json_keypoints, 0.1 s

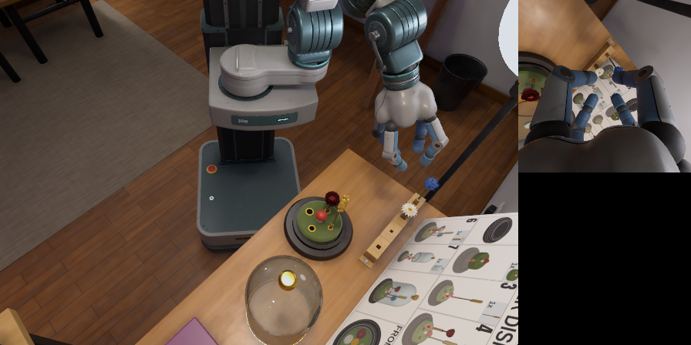R 409 318 182, 36 32 -88, 66 57 48, 42, tips 0 -31 157, 31 0 158, 0 30 158, -30 0 157. Base. Camera 790 -22 714, -56 5 -83, 7 100 1
{"arm": {"points": [365.8, 279.4, 287.3, 388.2, 300.3, 167.3, 429.3, 335.8, 197.1], "thumb": [0.0, -30.5, 157.2], "index": [30.6, 0.0, 157.7], "middle": [0.0, 30.4, 157.5], "ring": [-30.5, 0.0, 157.3]}, "base": [0.0, 0.0, 0.000]}

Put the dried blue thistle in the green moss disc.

{"arm": {"points": [368.3, 307.9, 282.5, 393.9, 330.7, 163.4, 434.2, 365.8, 195.0], "index": [31.2, 0.0, 158.3], "middle": [0.0, 30.5, 157.5], "ring": [-30.0, 0.0, 157.3]}, "base": [0.1, 0.0, 0.000]}
